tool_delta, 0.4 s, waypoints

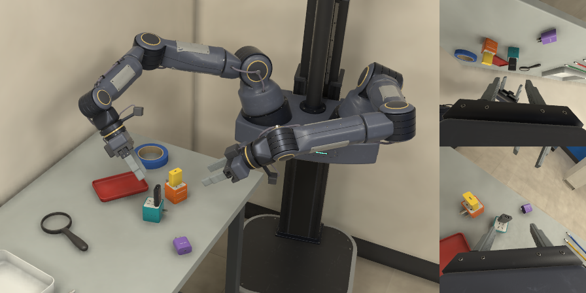R -181 1029 1433, 55 77 -32, 6 -42 -91, 75. L 6 1003 1396, -80 58 18, -22 0 -98, 55. Camera 1983, 2 55 84, 100 -3 0

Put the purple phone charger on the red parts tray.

R528524498493481454500 L510502439500500501500
